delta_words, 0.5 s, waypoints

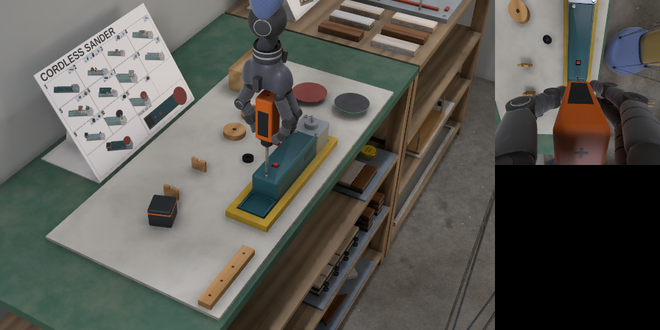R 38 938 1276, 1 100 0, 86 -1 -51, 35, tips 0 -28 175, 15 30 178, -15 30 177. Base. Camera 1158, 0 63 77, 100 0 0

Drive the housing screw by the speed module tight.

R right 1 down 8 tipaway 0 close 15t500533485i500471490m500472491 B500500500
